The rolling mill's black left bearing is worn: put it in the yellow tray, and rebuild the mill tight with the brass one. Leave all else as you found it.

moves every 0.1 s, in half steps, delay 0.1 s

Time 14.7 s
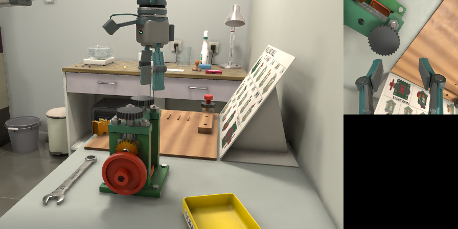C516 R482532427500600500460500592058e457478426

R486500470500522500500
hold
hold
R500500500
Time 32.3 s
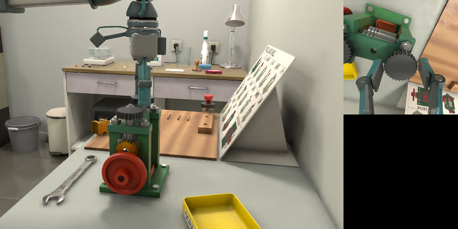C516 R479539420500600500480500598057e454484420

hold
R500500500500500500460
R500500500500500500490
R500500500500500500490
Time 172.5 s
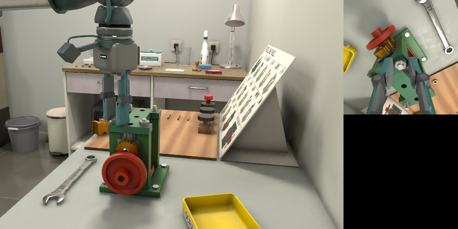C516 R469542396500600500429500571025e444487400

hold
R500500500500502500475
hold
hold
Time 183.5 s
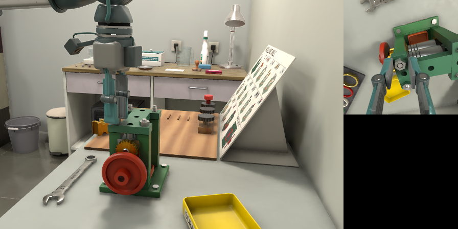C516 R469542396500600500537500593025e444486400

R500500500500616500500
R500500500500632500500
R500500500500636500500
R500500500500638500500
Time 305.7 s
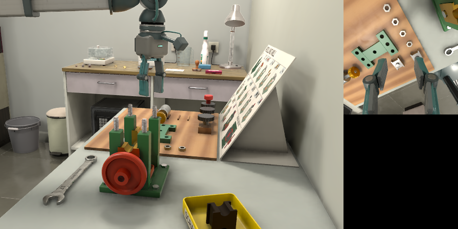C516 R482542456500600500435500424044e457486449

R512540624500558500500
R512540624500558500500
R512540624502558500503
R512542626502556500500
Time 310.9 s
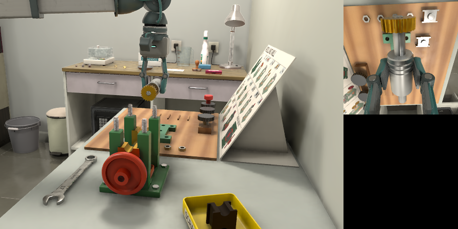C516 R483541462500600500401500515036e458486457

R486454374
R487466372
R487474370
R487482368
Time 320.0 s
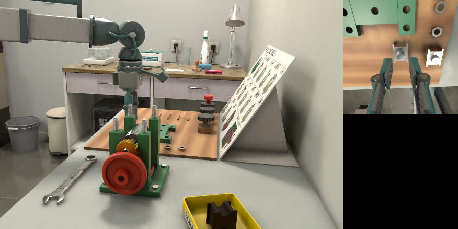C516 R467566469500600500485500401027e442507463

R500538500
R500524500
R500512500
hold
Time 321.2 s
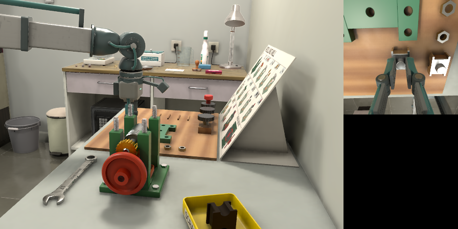C516 R467572469500600500486500401015e443513463

hold
hold
R500484500
R500466498
R500440492
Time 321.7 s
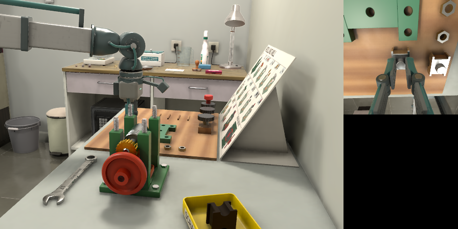C516 R467572469500600500486500401014e443512463

R502422479
R506410456
R507408433
R510408415
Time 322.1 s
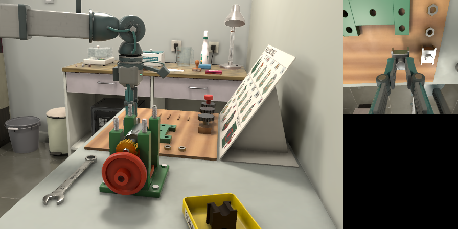C516 R467560466500600500486500401014e443502460

R512410404
R513412400
R512414396
R512418392
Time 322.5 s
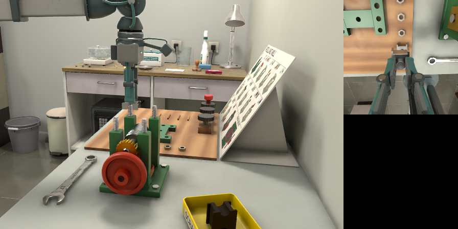C516 R469544450500600500486500401014e444489446

R513428388
R513450379
R514468373
R515484369
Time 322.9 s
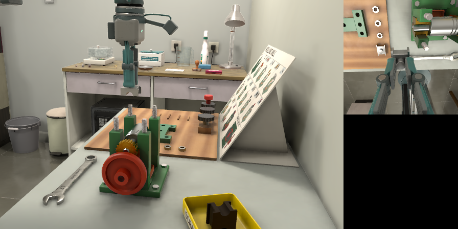C516 R471531431500600500486500401014e446478430

R517492366
R515498369
R515506377
R511528408
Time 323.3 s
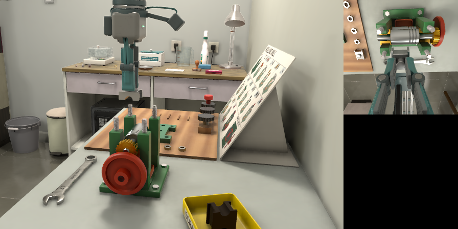C516 R474529408500600500486500401014e449476410

R507548444
R503556475
R500548492
R500528498500500500500
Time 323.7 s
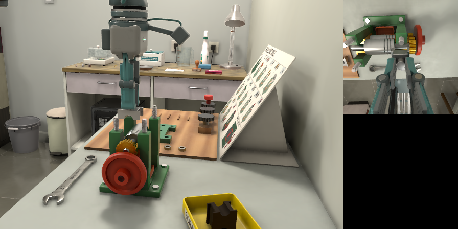C516 R475536395500600500486500401014e451481399

hold
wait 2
R500500500
R500502500
R500506500
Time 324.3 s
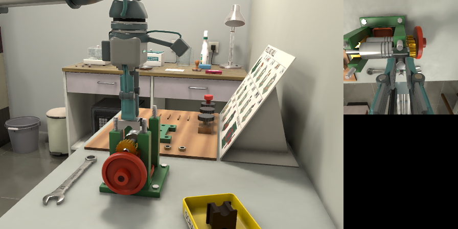C516 R475540395500600500486500401014e451485399

R500508500500498500500
R500512500
R500512500
R500514500
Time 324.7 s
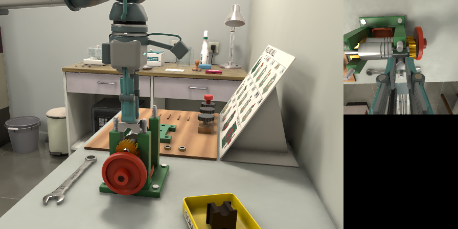C516 R475541395500600500487500401014e451486399

R500514502
R500514502
R500514500
R500514500
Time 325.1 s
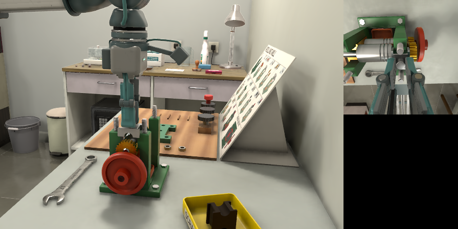C516 R475544395500600500487500401014e451488399

R500514500
R500514500
R500512500
R500512500
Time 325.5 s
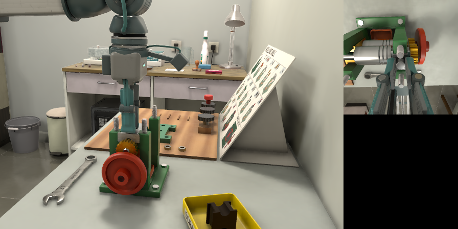C516 R475546395500600500487500401014e451490399

R500512500
R500512500
hold
R500504500
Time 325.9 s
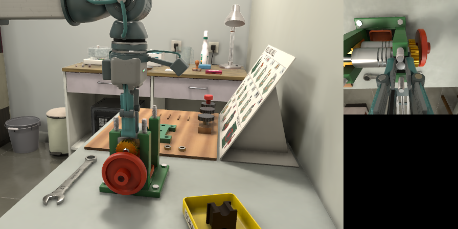C516 R475548395500600500487500401014e450492399

hold
hold
hold
R500502500
hold
hold
R500504500500500500512
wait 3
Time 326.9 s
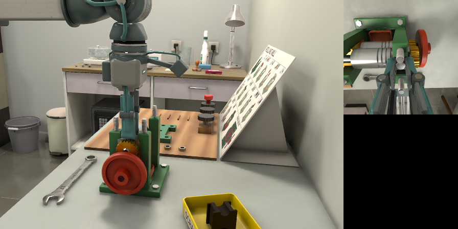C516 R475549395500600500487500401014e450493399

hold
hold
hold
hold
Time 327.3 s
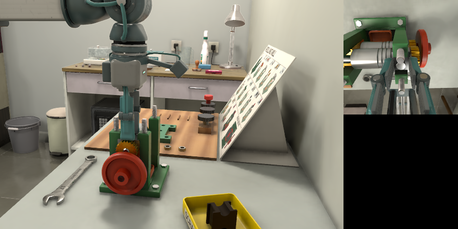C516 R475549395500600500487500401026e450493399

R500484500
R500464500
R499434504
R497416515
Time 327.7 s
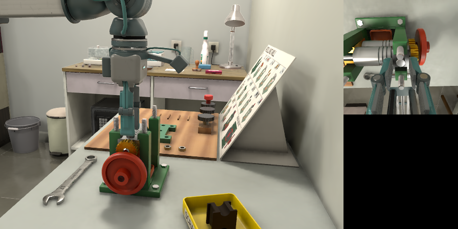C516 R475546395500600500487500401027e450491399

R489428549
R480454585500502500500
R471482616
R468498628
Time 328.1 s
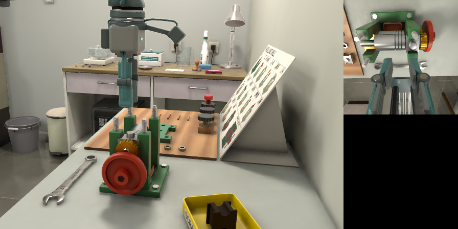C516 R473534405500600500486500401027e449481405

R467508633
R468520630
R471542622
R472566609
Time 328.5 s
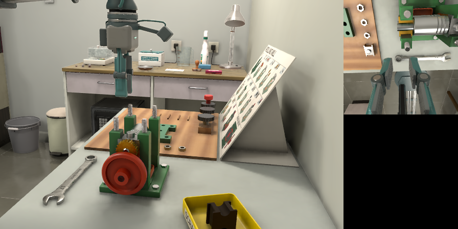C516 R468536428500600499486499401027e443481425

R477590594
R479604583502502500500
R482606573
R484600564
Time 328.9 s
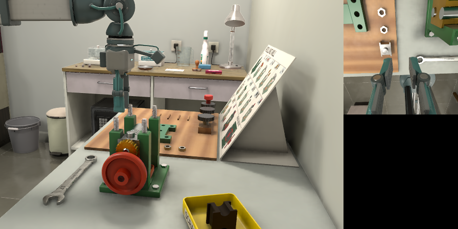C516 R464552444500600500485500401027e439493440

R488578551
R491556536
R496530521
R498512509
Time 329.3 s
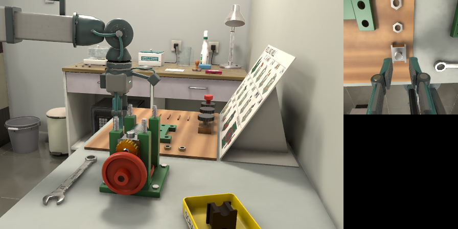C516 R462565453500600500485500401027e437506448

hold
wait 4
R500498498
hold
hold
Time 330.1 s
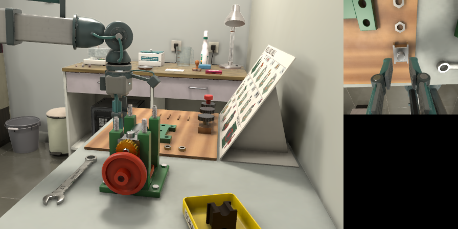C516 R461566453500600500485500401027e437507448

hold
R500514500
R500528500
R502538500
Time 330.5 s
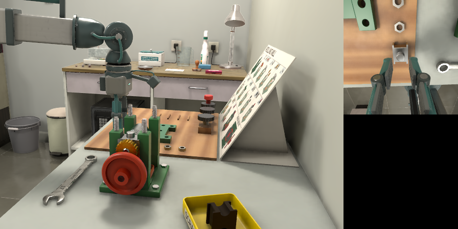C516 R461566453500600500485500401027e437507448

R502536500
R500524500
R500512500
hold
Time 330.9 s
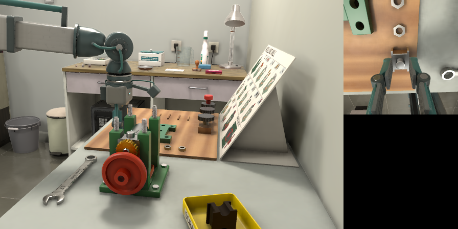C516 R461572453500600500485500401027e437512448

hold
R500500500500500500473
hold
hold
hold
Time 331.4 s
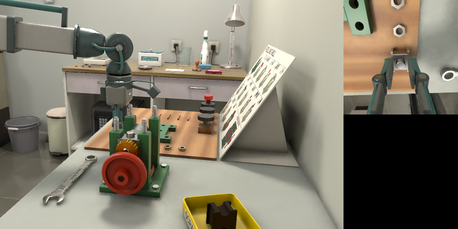C516 R461572453500600500485500401019e437513448

hold
hold
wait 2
R500484500
R500464498
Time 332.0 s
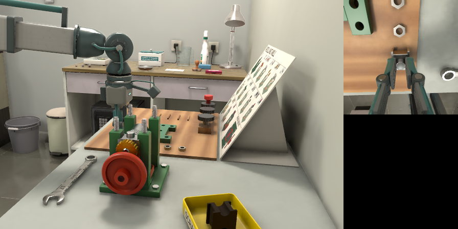C516 R461572453500600500485500401014e437513448

R504436491
R509416482
R520398466
R527390450
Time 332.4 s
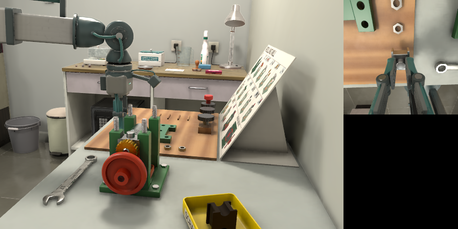C516 R462563452500600500485500401014e437505447

R533386439
R536386434
R539392427
R543404418
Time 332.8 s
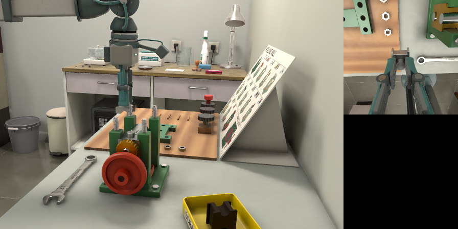C516 R467544442500600500485501401014e442488439

R549432407498498500500
R554464402
R544508420
R529540448
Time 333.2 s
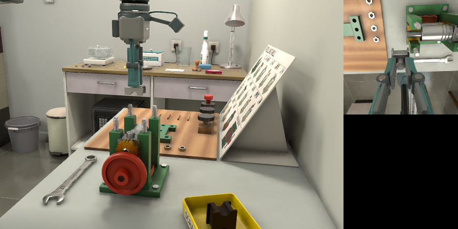C516 R475530427500600500486500401014e450477426

R512554475500500500500
R504548491
R502530498
hold
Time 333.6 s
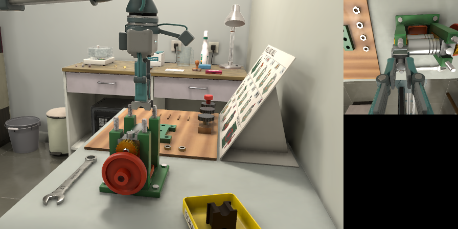C516 R479538420500600500486500401014e454483420

hold
hold
hold
R500502500
R498506500500498500500
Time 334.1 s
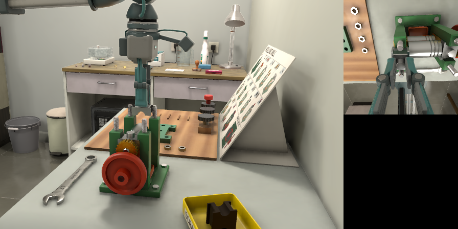C516 R479540420500600500486500401014e454485420

R498510500
R500510500
R500512500
R500512500
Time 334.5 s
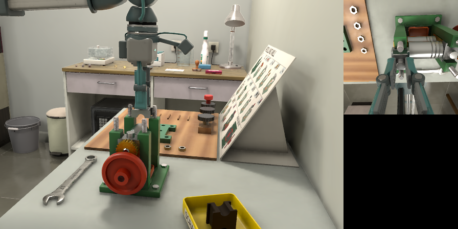C516 R479541420500600500487500401014e454486420

R500514500
R500514500
R500514500
R500512500
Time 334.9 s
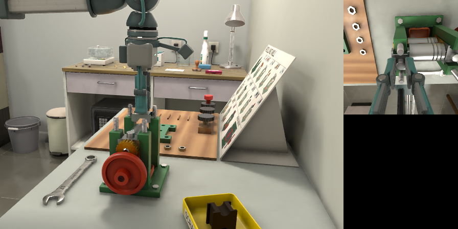C516 R479544420500600500487500401014e454488420

R500512500
R500512500
R500512500
R500512500
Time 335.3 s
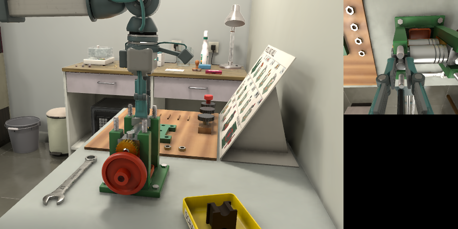C516 R479546420500600500487500401014e454490420

R500512500
R500512500
R500510500
hold
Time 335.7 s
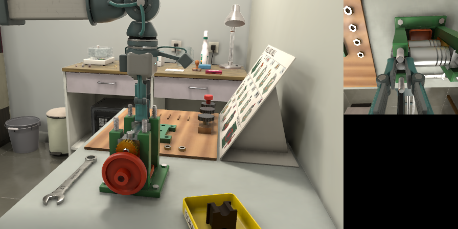C516 R479548420500600500487500401014e454492420

hold
hold
R500500500500500500512
hold
hold
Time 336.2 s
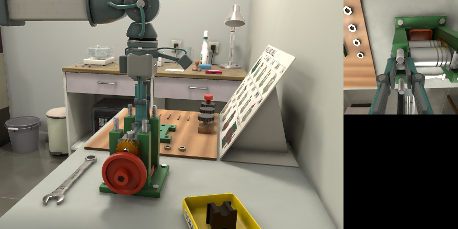C516 R479549420500600500487500401017e454493420

hold
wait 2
R500486500
R500468500
R500438502500502500500
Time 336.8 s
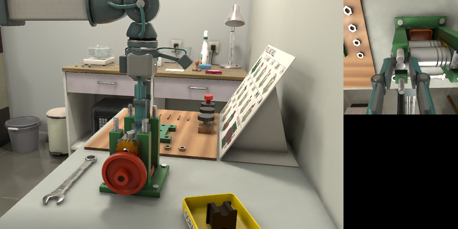C516 R479548420500600500487500401027e454492420

R502422510500508500504
R506432540500532500500
R510460573500558500509
R513500599500580500500
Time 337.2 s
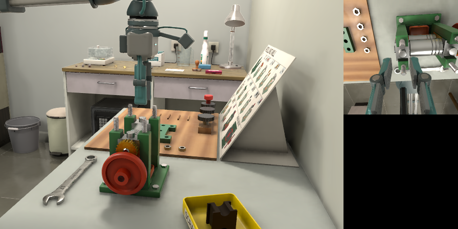C516 R479537422500600500481500402031e454482422

R515532611500590500504
R517558611500590500500
R517572607500588500504
R515580601500584500500
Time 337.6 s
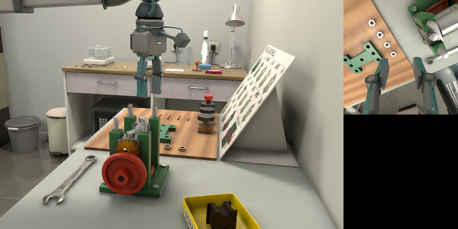C516 R482540440500600500436500423039e457485438

R513582599502584500504
R513582599502582500500
R513582599502582500503
R514578595500578500500
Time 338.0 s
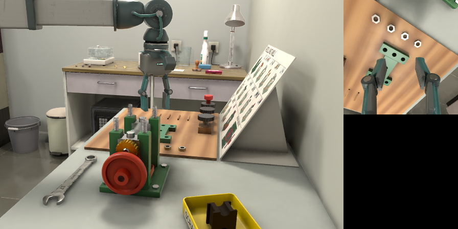C516 R485554458500600500407500464047e460497453

R512570585500570500500
R509554566500556500500
R507538546500538500500
R503520526502522498500
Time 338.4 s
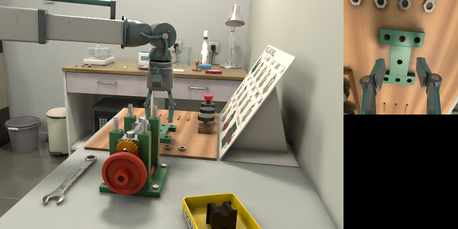C516 R487567473499600499400499505050e463508466

hold
hold
R500500500500500500500
hold
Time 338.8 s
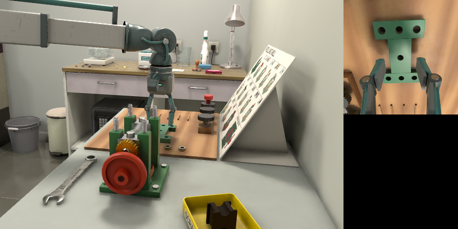C516 R487569476500600500401500515050e463510469

R500502500
R500508498
R500518498
R500528498
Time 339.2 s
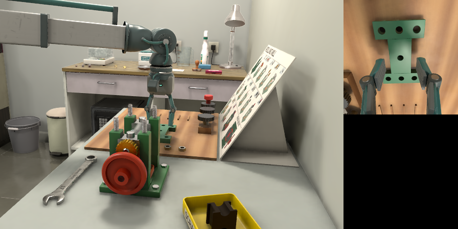C516 R487570476500600500401500515050e463511469

R502534500
R500532500
R500528500
hold
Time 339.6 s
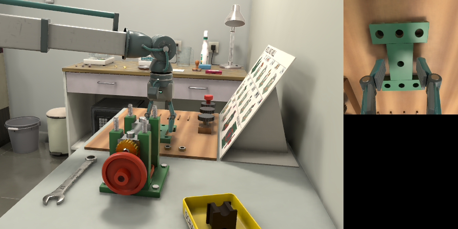C516 R487575476500600500401500515050e463515469

R500508500
hold
R500500500500500500460
R500500500500500500460
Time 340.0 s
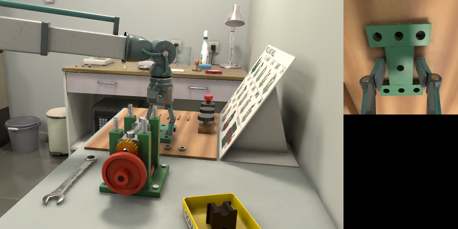C516 R487577476500600500401500515050e463517469

R500500500500500500460
hold
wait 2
R500500500500500500460
R500500500500500500490
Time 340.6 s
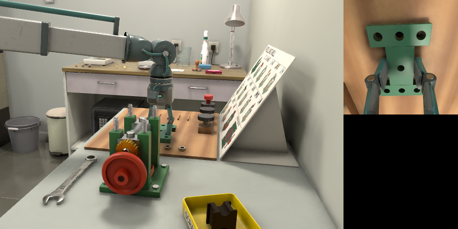C516 R487577476500600500401500515039e463517469

R500500500500500500490
R500500500500500500490
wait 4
R500484500
R500464498
R498436488
R495414474
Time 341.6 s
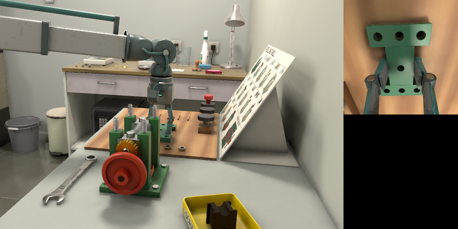C516 R487575476500600500401500515040e463516469

R492400451
R488396429
R485398413
R486400407
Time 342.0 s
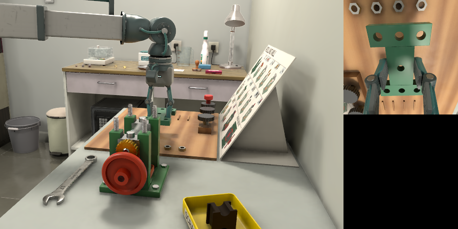C516 R486560469500600500401500515040e462502463

R486400407
R486402405
R484414397
R483426389
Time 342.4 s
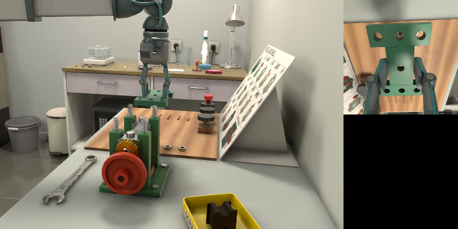C516 R484543452500600500401500515040e459488448

R483448379
R482464373
R481476369
R481482371
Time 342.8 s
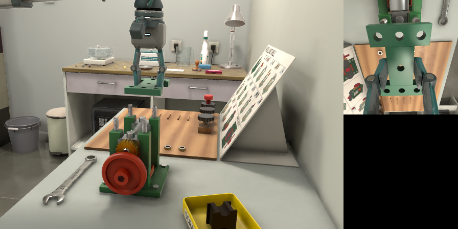C516 R481533432500600500401500515040e456479431

R482496383500498500500
R485514403
R490528439
R494532471
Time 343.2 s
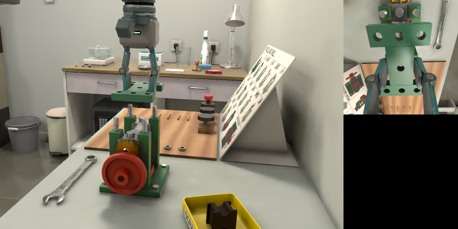C516 R478533411500600501401500514040e453479412

R498522492498500500500
hold
hold
hold
